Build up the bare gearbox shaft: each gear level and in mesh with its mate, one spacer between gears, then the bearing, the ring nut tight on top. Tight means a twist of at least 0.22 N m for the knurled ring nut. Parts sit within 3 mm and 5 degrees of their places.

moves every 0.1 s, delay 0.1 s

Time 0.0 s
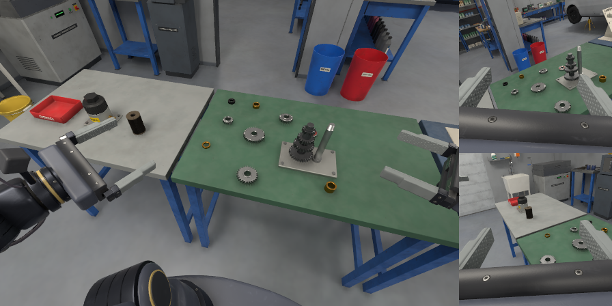C548 R575576321423507564564502577110e579535229 L455576328567507574570530435110e449547218

hold
B504499500
B514498500
B528496500
R501501504 B541494500
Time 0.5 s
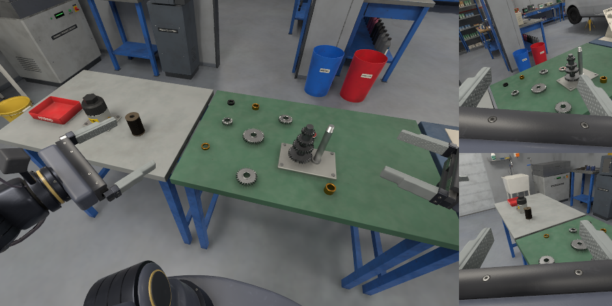C548 R575576322423507564564501577110e579535229 L455576328567507574570530435110e449547218

B551492499
B558491499
B562490500
B560491500
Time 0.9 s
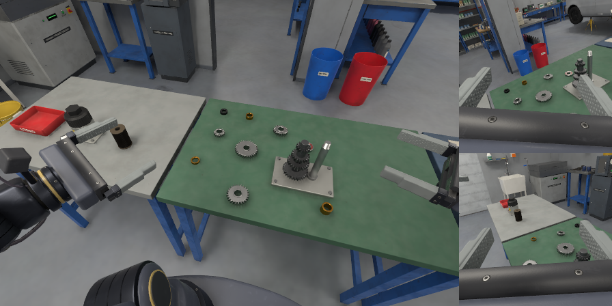C548 R575576321423507564564502577110e579535229 L455576328567507574570530435110e449547218

B556492499
B550493499
B538494500
B525496500
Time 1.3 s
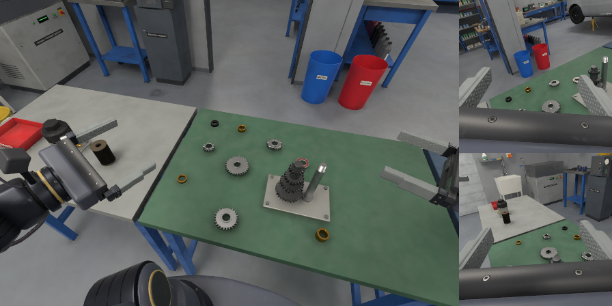C548 R575577321423507564564502577110e579535228 L455576327567507574570530435110e448547217

B511498500
hold
hold
hold
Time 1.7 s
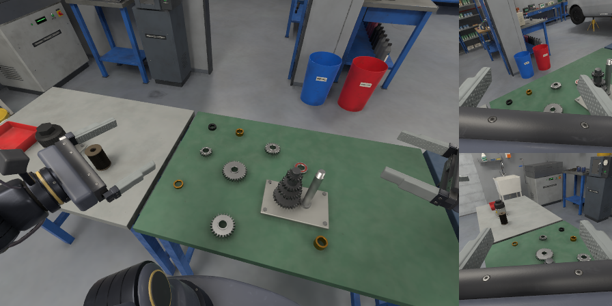C548 R575576321423507564564502577110e579535229 L455576328566507574570530435110e449547218

hold
hold
hold
hold
R491507507499500498463
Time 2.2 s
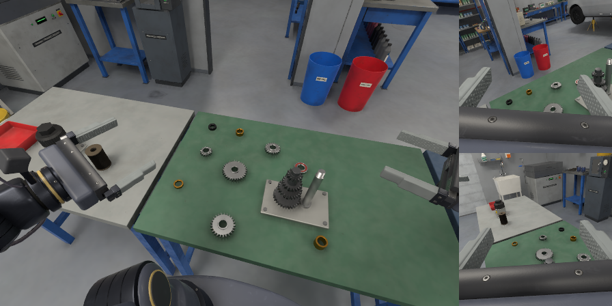C548 R575576321423507564564502577110e579535229 L455576328567507574570530435110e449547218

R481516516498500497500
R471524524496499496500
R466529529495499494500
R465531530495499493500
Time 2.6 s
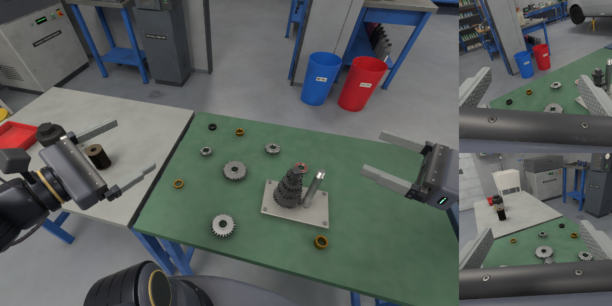C548 R568582328423511563564502577110e581535232 L455576328567507574570530435110e449547218

R464531530495500493500
R464531530495500494500
R463532531495499493500
R464532532496499493500
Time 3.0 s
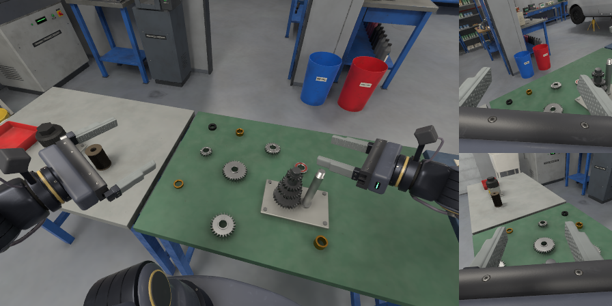C548 R551597342424524560562502578073e587537247 L455576328566507574570530435110e449547218

R464531531496500493500
R463531531495500494500
R464531530495500494500
R465531530496500493500
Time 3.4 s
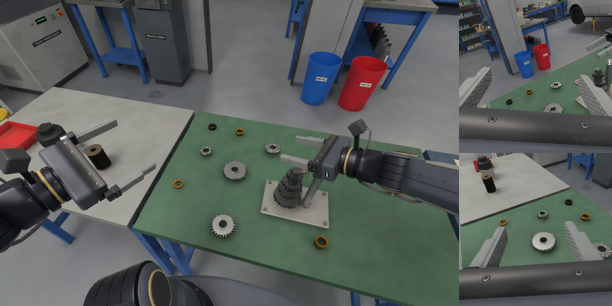C548 R535611355426536557561502579073e588540265 L455576328566507574570530435110e449547218

R464530531496499493500
R464530531495499493500
R464531531495500493500
R465531530496500494500
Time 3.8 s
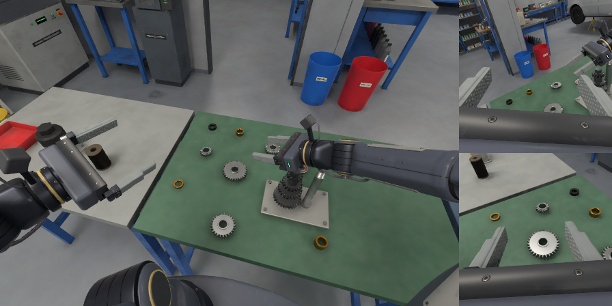C548 R520624368429547553560501580073e581547284 L455576328566507574570530435110e449547218

R465531530496499494500
R466530530496499494500
R465530531496500493500
R466530530496500493500
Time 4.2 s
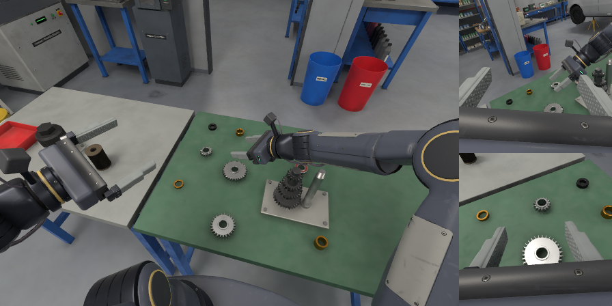C548 R507636380432555549559501581073e572553297 L455576328566507574570530435110e449547218

R465530530496500493500
R465530531496500493500
R466529530496499494500
R470526526497499495500
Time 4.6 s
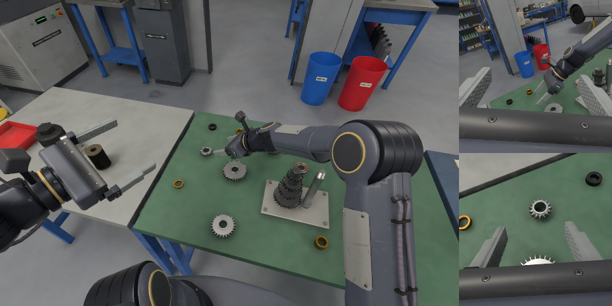C548 R492649393438565544558500581073e550563308 L455576328566507574570530435110e449547218

R475522522497500495500
R481516517498500496500
R486510511499500497500
R494504505
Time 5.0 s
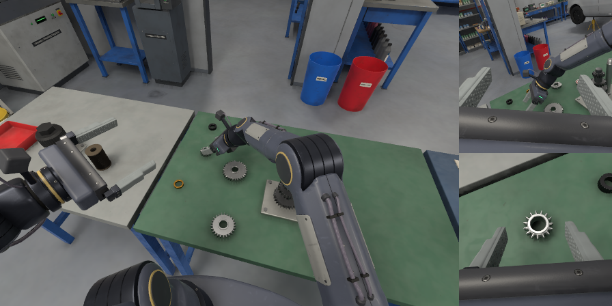C548 R480660403442572540557500582073e532579315 L455576328566507574570530435110e449547218

R498501501
hold
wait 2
R501498499
R502497499
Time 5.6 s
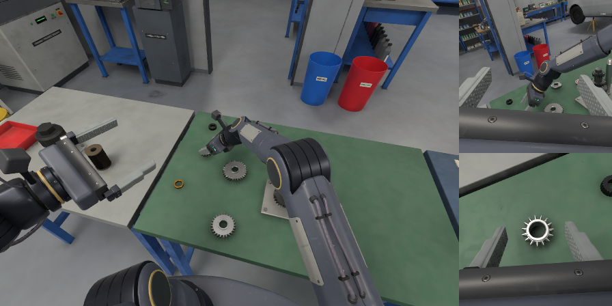C548 R479661404443572540557500582073e531580315 L455576328567507574570530435110e449547218

hold
hold
hold
R498504501500505500490
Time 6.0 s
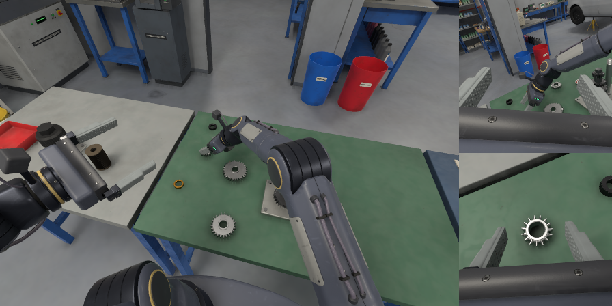C548 R479660404443572540557500582073e531580315 L455576328567507574570530435110e449547218

R495510504500510500500
R493516505500513500500
R494518505500514500500
R496519504501509500500
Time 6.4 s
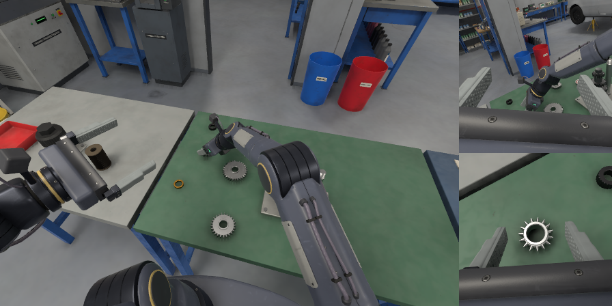C548 R477667407451572549571500571063e525583314 L455576328567507574570530435110e449547218

R497518501
R500512500500501500500
hold
hold
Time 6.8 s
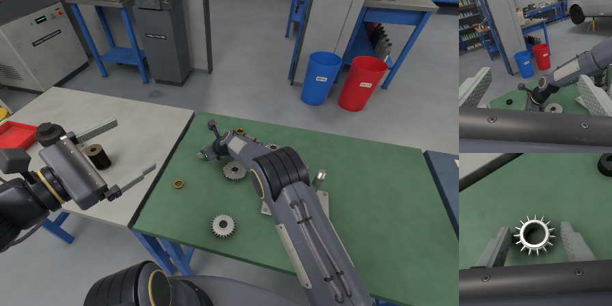C548 R476672407453572550573500569063e524587315 L455576328567507574570530435110e449547218

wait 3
R500499499500500500460
R500499499500500500460
R501499499500500500460
hold
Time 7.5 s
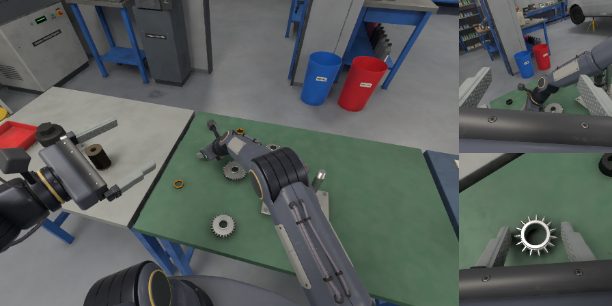C548 R476672407453572550573500569063e523587315 L455576328567507574570530435110e449547218

R501499499500500500460
R501499499501500500490
R502492498501500500490
R504480496500500500490
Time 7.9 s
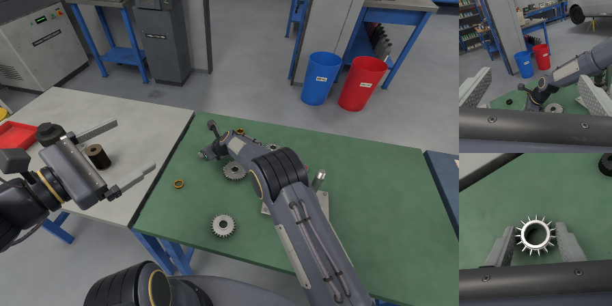C548 R476672407453572551573500569050e524587315 L455576328567507574570530435110e449547218

R512470491500498501500
R526468482500496500500
R536470475500494500500
R540471472500493500500e538461487
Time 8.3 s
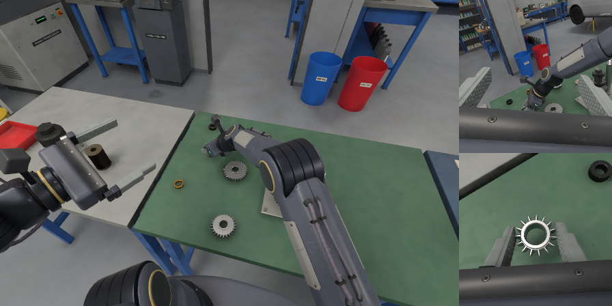C548 R481662403451572549571500570050e529576312 L455576328567507574570530435110e449547217

R541473471500494500500
R540474471499494500500
R540474471499494500500
R541474472500493500500
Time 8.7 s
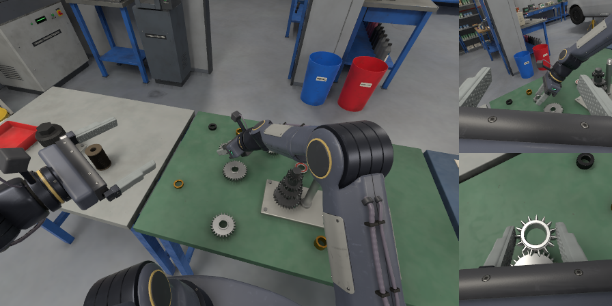C548 R500649390447572544564500577050e549557303 L455576328567507574570530435110e449547218

R541474472500493500500
R542473471500494500500
R542473470500494500500
R541474471500494500500
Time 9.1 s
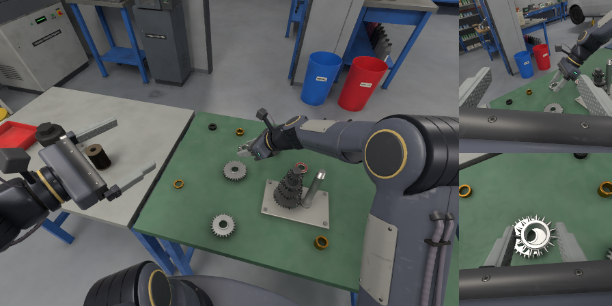C548 R517639379443572540557499582050e562548293 L455576328567507574570530435110e449547218

R541474471499493500500
R540475472499493500500
R541475472500494500500
R542475471500494500500
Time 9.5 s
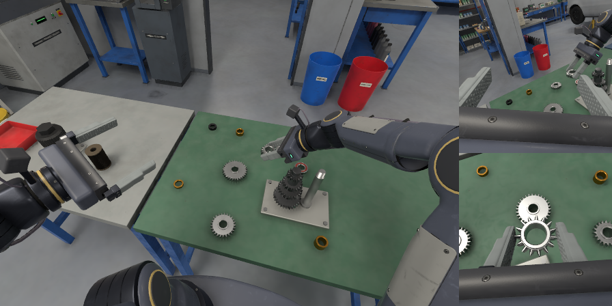C548 R534628367439572534549500587050e571542281 L455576328567507574570530435110e449547218

R543477470500494500500
R542482470499494500500
R540488472499494500500
R537493474500494500500
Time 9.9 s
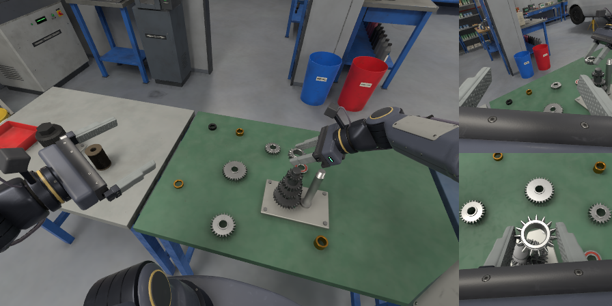C548 R549620356437572530542500591050e577539272 L455576328567507574570530435110e449547218

R530498479500495500500
R522500485
R513500491500498500500
R506500495
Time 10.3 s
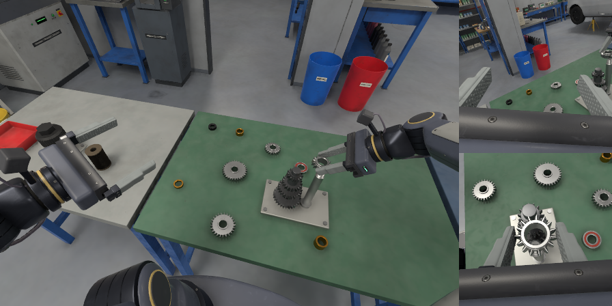C548 R562619348435572525536500593050e581539267 L455576328567507574570530435110e449547218

hold
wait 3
R499499500
R499500500
hold
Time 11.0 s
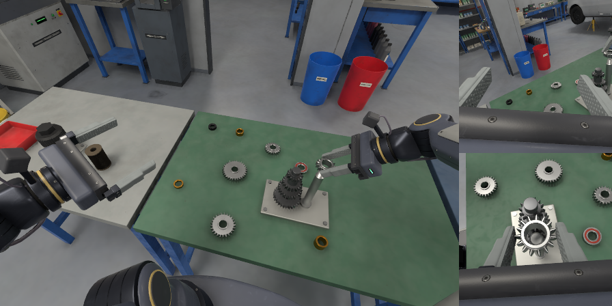C548 R563619346435572525535500594050e581539267 L455576328567507574570530435110e449547218

hold
hold
R499506499500501500500
R499513499
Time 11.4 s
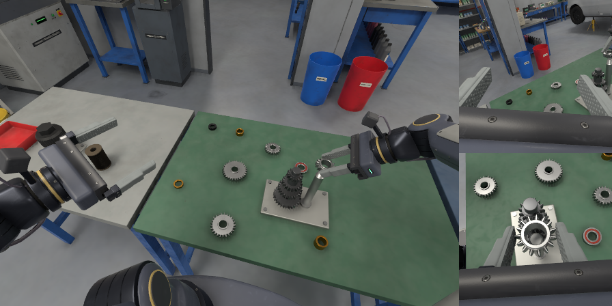C548 R563620347435572525535500594050e581539267 L455576328567507574570530435110e449547218

R499518498
R500519499
R499522499e499505514
R500526499
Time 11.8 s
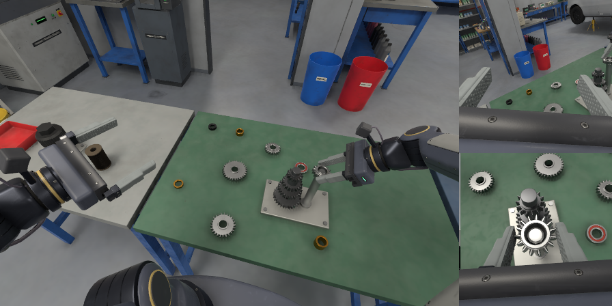C548 R563628347435572525536500593050e582540270 L455576328567507574570530435110e449547218

R500534499
R500540499
R499543499
R499543500
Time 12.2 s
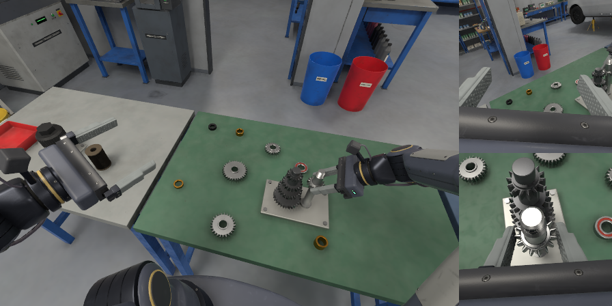C548 R563646346435572525536500593050e584546281 L455576328567507574570530435110e449547218

R500540500
R499537499
R499528499
R500519499
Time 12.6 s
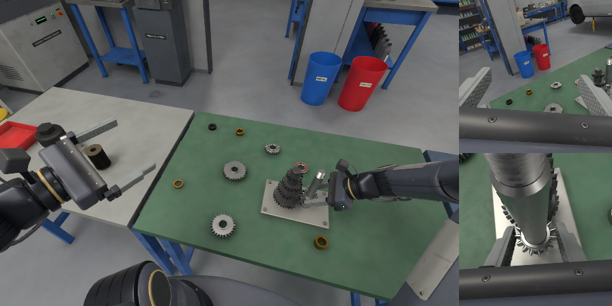C548 R563661346435572525536500593050e588554290 L455576328567507574570530435110e449547218

R499513499
R499511499
R499506499
hold
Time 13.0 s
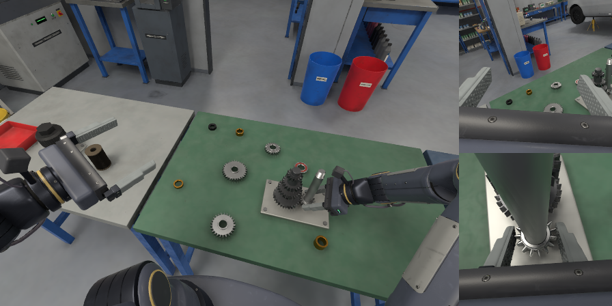C548 R563666346435572525536500593050e590557292 L455576328567507574570530435110e449547218

hold
R499500499500500500510
hold
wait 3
R500500500
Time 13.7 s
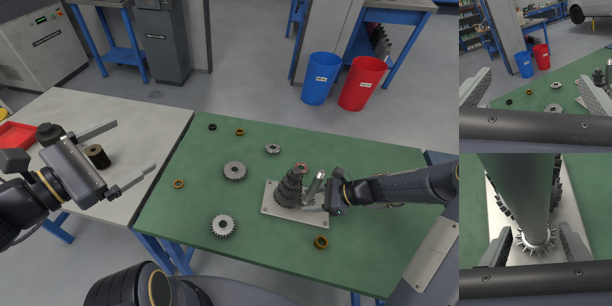C548 R563666346435572525536500593060e590557292 L455576328567507574570530435110e449547218

R504495498
R512487495
R518480488500501500500
R522475481500502499500
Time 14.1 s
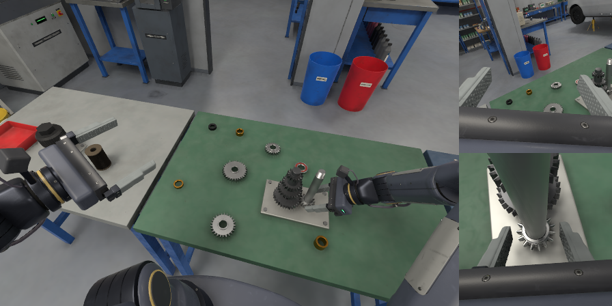C548 R566663345435572526536500593060e590556291 L455576328567507574570530435110e449547218

R518478471499505499500
R510486462499511498500
R502494456499514498500
R498499454498515498500
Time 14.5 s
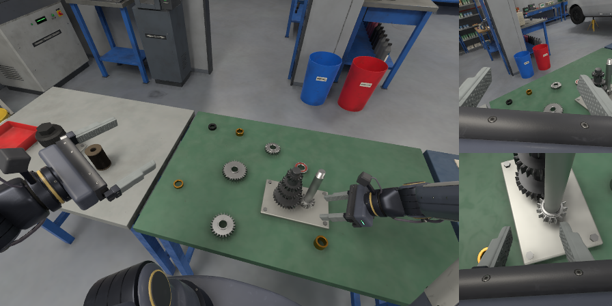C548 R572655329441574534549500587060e590545273 L455576328567507574570530435110e449547218

R497503458498513498500
R498507465498511498500
R499509474499510498500
R499509483499507499500
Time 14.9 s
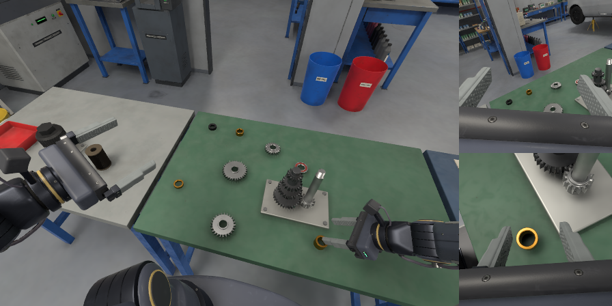C548 R571658315450576542564500577060e591541262 L455576328567507574570530435110e449547218

R499507490499504499500
hold
R499500499
hold
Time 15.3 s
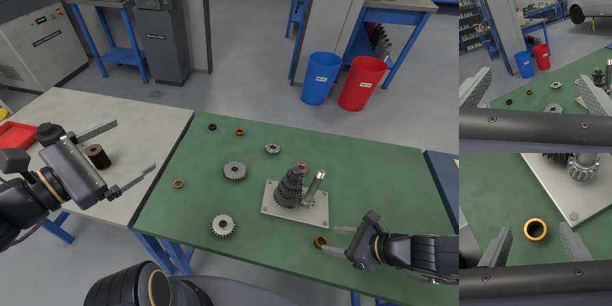C548 R571660312452577543567500575060e591541262 L455576328567507574570530435110e449547218

R500500499
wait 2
R496506503500500500488
R492514506
R492520506
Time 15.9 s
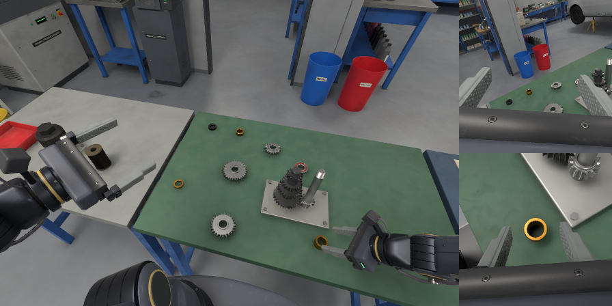C548 R570662313452577543567500575060e593543265 L455576328567507574570530435110e449547218

R494522505e510516526
R496519503
R497515501
R499508499
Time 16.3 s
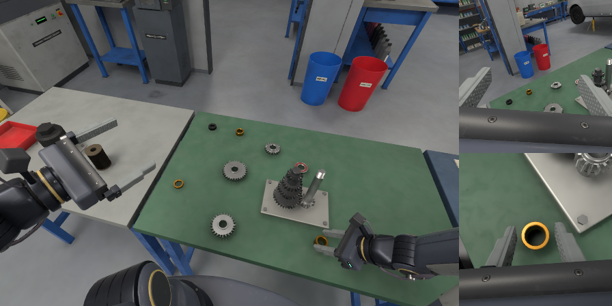C548 R568670315452577543567500575048e597549274 L455576328567507574570530435110e449547218

hold
hold
hold
R500499500500500500460
R500500500500500500460
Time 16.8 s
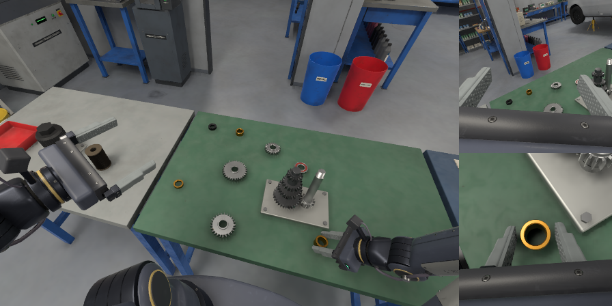C548 R568671314452577543567500575048e597550275 L455576328567507574570530435110e449547218

R500500500500500500460
R499500499500500500461
hold
hold
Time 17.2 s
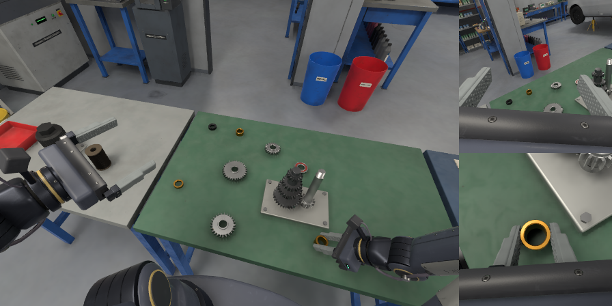C548 R568671315452577543567500575035e597550275 L455576328567507574570530435110e449547218

R500492501
R500479502
R499464506
R497452511
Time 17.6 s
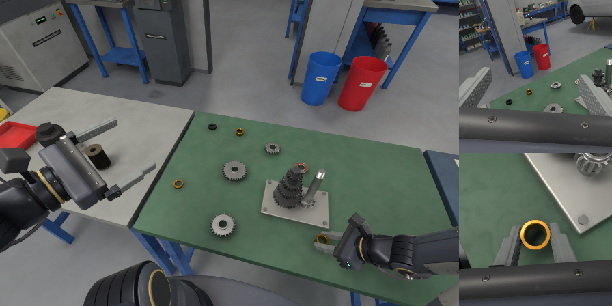C548 R568668315452577543567500575035e595547271 L455576328567507574570530435110e449547218

R497447516
R497445519
R497445520
R497445520
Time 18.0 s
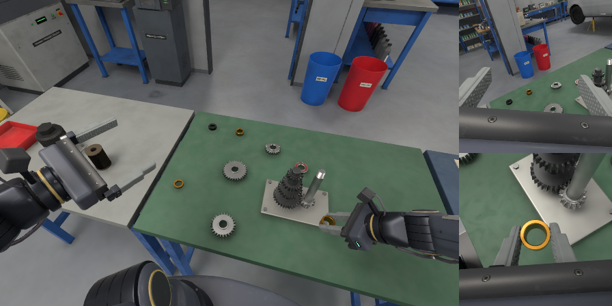C548 R567647321452577543566500575035e585537254 L455576328567507574570530435110e449547218

R497448523
R496452529500499501500
R495463534
R494477537
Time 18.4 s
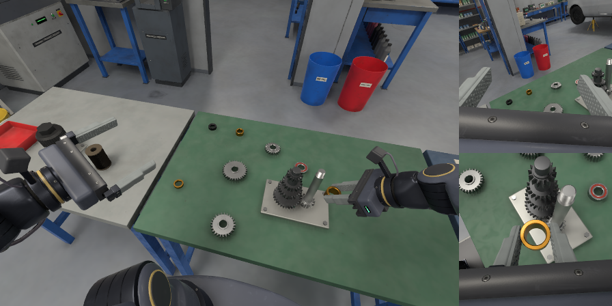C548 R566625331452577542566500575035e582535244 L455576328567507574570530435110e449547218

R494489534
R495496527
R497499517
hold
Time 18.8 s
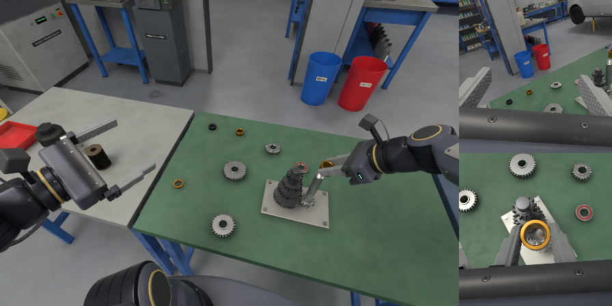C548 R563618346451577542565500576035e580535255 L455576328566507574570530435110e449547218

hold
hold
hold
R501506499
